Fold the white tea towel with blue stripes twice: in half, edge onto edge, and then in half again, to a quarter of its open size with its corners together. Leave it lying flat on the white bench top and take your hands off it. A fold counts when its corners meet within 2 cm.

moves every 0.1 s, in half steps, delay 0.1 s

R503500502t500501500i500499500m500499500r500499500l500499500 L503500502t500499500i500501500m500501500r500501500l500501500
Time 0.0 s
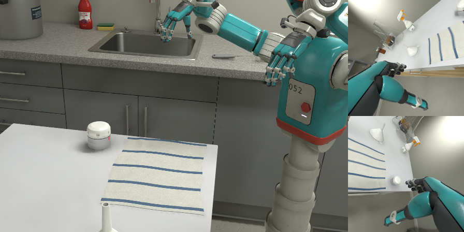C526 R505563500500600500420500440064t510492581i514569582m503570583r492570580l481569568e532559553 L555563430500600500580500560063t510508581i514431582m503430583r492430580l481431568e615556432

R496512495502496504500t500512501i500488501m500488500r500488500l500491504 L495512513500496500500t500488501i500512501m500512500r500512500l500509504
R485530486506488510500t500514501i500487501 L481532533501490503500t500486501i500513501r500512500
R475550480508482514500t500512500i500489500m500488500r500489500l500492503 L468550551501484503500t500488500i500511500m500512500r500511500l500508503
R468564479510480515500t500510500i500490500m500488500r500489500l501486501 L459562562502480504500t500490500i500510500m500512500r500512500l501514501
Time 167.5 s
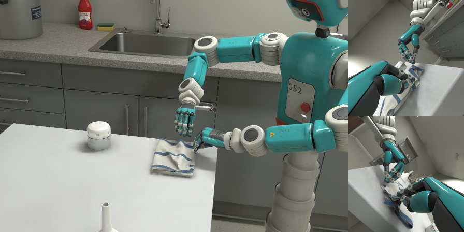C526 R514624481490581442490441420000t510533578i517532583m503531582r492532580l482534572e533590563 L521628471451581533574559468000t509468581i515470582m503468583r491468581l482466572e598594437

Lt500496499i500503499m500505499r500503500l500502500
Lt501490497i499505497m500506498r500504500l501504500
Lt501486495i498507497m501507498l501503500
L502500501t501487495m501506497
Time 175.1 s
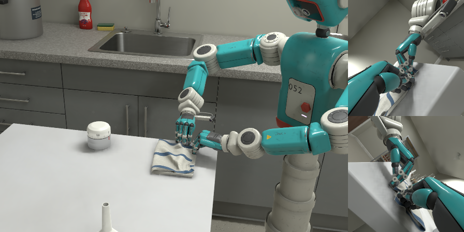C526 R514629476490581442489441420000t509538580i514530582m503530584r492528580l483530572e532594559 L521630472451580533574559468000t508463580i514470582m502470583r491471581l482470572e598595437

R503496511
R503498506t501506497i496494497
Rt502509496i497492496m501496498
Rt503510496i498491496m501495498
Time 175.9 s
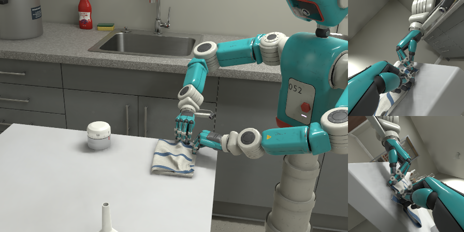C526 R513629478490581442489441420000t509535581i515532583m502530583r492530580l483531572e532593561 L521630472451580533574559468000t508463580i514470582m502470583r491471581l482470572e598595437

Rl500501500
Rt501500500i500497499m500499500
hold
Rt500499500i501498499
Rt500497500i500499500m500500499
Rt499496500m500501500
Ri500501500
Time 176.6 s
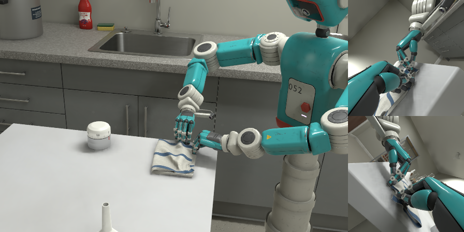C526 R514629478490581442489442420000t509535580i515532582m502531582r492532580l482534572e532593561 L521630472451580533574559468000t508463580i514470582m502470583r491471581l482470572e598595437

Rt499497501i501500500m501500500
Rt499499500i501500500
hold
Rt498499500
Rt498500500
hold
hold
Rt497499500i501500500
hold
hold
Rt497499499
hold
Rm500499500
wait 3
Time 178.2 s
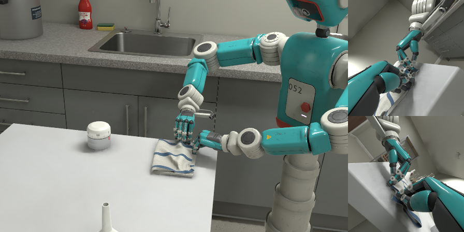C526 R513629478490581442489442420000t510534578i517530582m503530582r492532580l482534572e532593561 L521630472451580533574559468000t508463580i514470582m502470583r491471581l482470572e598595437

hold
hold
hold
hold
hold
hold
Ri501501500
hold
Rt496500500
hold
hold
Rt496500499
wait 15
R504498500
R504490500t496495501i502505501m499504501r499504501l499504501
R503480499t495478503i503518503m499520503r499515503l496515502
R501472498498500499500t495462502i502534501m499531502r499529502l498530498
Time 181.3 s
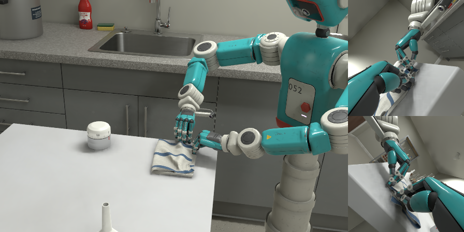C526 R514627478490581442489442420000t509529579i518535583m502536584r491538582l480539574e532592561 L521630472451580533574559468000t508463580i514470582m502470583r491471581l482470572e598595437

R502470497498498496500t498461500i500535499m500534499r500529500l501526496
R501472494498498496500t501476498r501519498l502516495
R501478494498498496500t502490498i498512497r501511497l502509496
R501486494497498494500t502497500i497504499r501506498e492480486
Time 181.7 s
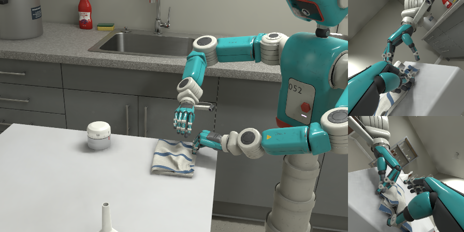C526 R513621477493580441488440421064t507492580i518569582m502569583r491567581l481565570e531587560 L521630472451580533574559468000t508463580i514470582m502470583r491471581l482470572e598595437

R499494495497498494500
R497496494496498495500i498500500
R500498493497498494500t501501500
R501498491495498492500t501501500i499500500
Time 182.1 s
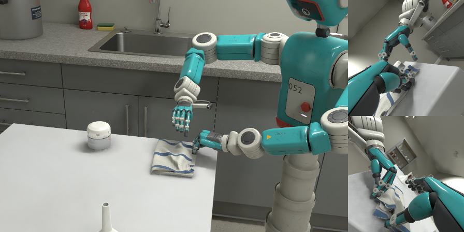C526 R512620476498579439487439422064t508491581i515570582m502570583r492570580l481569568e530585558 L521630472451580533574559468000t508463580i514470582m502470583r491471581l482470572e598595437

R501498491495498492500
R500500493495498492500t501500501i499500500
R500500493495498492500
R500500493497498494500
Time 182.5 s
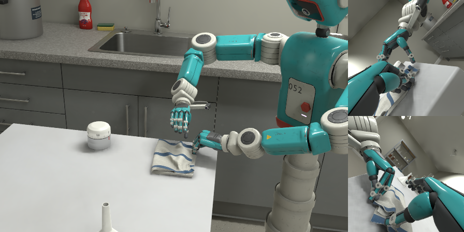C526 R511620474504577436484437424064t510492581i514570582m502570583r492570580l481569568e529585556 L521630472451580533574559468000t508463580i514470582m502470583r491471581l482470572e598595437

R501500491497496494500
R500500493495496492500
R500502493497498494500
R501504494496500495500
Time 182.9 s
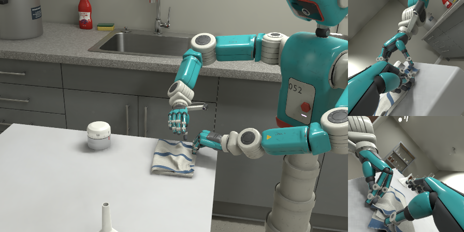C526 R511621472509575434483436425064t510492581i514570582m502570583r492570580l481569568e529585553 L521630472451580533574559468000t508463580i514470582m502470583r491471581l482470572e598595437

R500504496496498495500
R500502496498498496500
R502502497499498497500
R504506498499500497500
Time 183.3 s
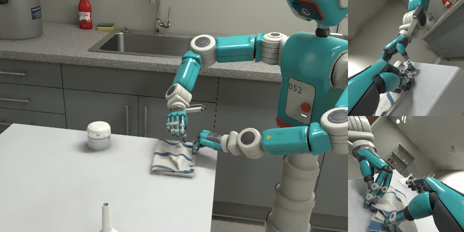C526 R510621471512573433482435426064t510492581i514570582m502570583r492570580l481569568e528585551 L521630472451580533574559468000t508463580i514470582m502470583r491471581l482470572e598595437

R503506499
R503504499
hold
hold
